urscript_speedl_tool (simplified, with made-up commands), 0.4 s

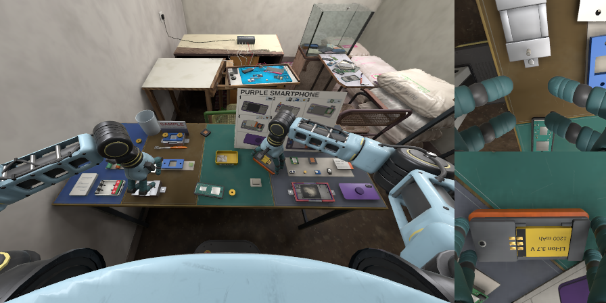R 175 568 351, 0 100 0, -71 0 71, 112, tips 19 -65 131, 19 65 131, -19 65 131, -19 -65 132. L -262 492 223, 0 100 0, 17 0 99, 26, tips 19 21 109, 19 -21 109, -19 -20 109, -19 21 109. Base. Head 0 55. Camera 593, 0 82 57, 100 0 0

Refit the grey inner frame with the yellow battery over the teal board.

right: speedl(in_tool([0.002, 0.000, -0.017, 0.00, 0.00, -0.01]), a=5)
right: rq_move(44)
right: set_thumb([0.000, 0.026, 0.007])
right: set_index([0.000, -0.038, 0.008])
right: set_middle([0.000, -0.038, 0.008])
right: set_ring([0.000, 0.037, 0.007])
left: speedl(in_tool([0.000, 0.000, 0.000, 0.00, 0.00, 0.00]), a=5)
left: rq_move(195)
left: set_thumb([0.000, 0.000, 0.000])
left: set_index([0.000, 0.000, 0.000])
left: set_middle([0.000, 0.000, 0.000])
left: set_ring([0.000, 0.000, 0.000])
set_base([0.000, 0.000, 0.000])
set_head([0.00, 0.00])
